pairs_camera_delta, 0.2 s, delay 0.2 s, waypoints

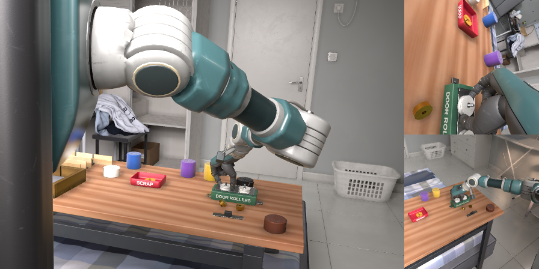R 74 156 1188, 18 88 44, -72 -18 67, 20, tips 15 22 124, 15 70 126, 7 45 63, -10 43 56, -22 42 51. Camera 432, 6 -98 -20

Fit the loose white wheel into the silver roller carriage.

position x=+0 y=+0 z=+0 grip=+5 thumb thumb_x=+0 thumb_y=-4 thumb_z=+0 index index_x=+0 index_y=+4 index_z=+0 middle middle_x=+0 middle_y=-1 middle_z=+1 ring ring_x=+0 ring_y=+0 ring_z=+0 little little_x=+0 little_y=+0 little_z=+1
